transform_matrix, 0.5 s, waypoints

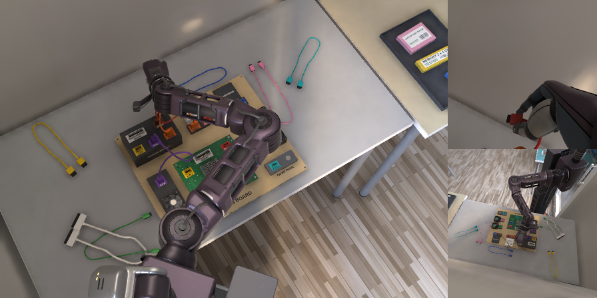R 331 -609 234, 21 -28 -94, 55 -76 35, 4, tips 7 26 105, 14 49 106, 5 37 55, -9 35 49, -18 34 45. Base. Camera -74 105 1583, 9 -39 -92, -95 -31 3
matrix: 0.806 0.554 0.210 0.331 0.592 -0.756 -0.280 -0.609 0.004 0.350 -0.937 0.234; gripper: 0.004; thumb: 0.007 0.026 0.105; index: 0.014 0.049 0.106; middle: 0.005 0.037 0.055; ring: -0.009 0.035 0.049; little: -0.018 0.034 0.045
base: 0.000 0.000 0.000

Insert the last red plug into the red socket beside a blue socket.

matrix: 0.425 0.882 0.202 0.232 0.845 -0.306 -0.439 -0.593 -0.326 0.357 -0.875 0.234; gripper: 0.000; thumb: 0.013 0.036 0.102; index: 0.015 0.040 0.103; little: -0.018 0.034 0.044
